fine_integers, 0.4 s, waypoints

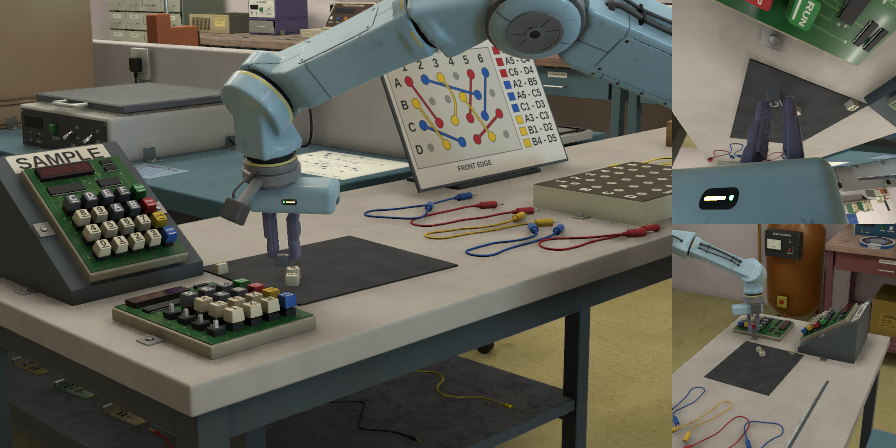R 489 -469 926, -15 -11 -98, 57 -82 1, 15. Camera 1334 548 1259, -66 -71 -23, -73 68 -2
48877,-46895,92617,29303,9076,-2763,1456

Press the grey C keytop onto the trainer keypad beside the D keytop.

54192,-46485,93679,23031,19247,-2147,0
